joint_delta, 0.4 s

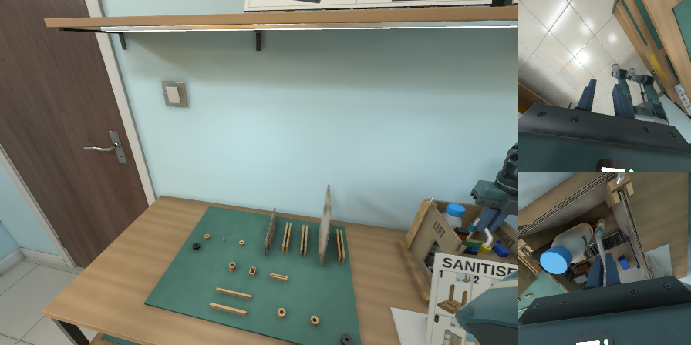R joints 79 93 -87 52 -85 84 7, 269 -750 206, 0 0 -100, -75 -67 0, 7. L joints 142 82 -114 125 111 -108 44, 308 350 376, 0 0 -100, 0 -100 0, 31. Torso joints 447. Base. Head -24 30. Camera 112 -37 620, 79 -35 -50, -41 -91 0

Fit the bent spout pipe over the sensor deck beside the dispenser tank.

R487496487496517480497498 L500499500500500500501500 B500500500 E501501
